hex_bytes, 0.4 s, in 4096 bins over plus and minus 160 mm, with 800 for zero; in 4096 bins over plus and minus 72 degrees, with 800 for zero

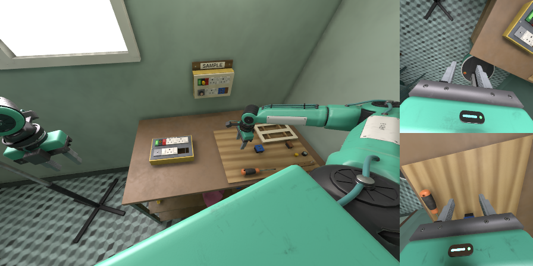R 231 607 460, 0 100 0, -14 0 99, 60. L -434 396 212, 0 100 -1, 92 1 40, 48. Base. Head -24 49. Camera 712, 0 75 66, 100 0 0

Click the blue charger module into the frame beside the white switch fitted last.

34D7A38268008008007388008008008008008008F5800800800800800
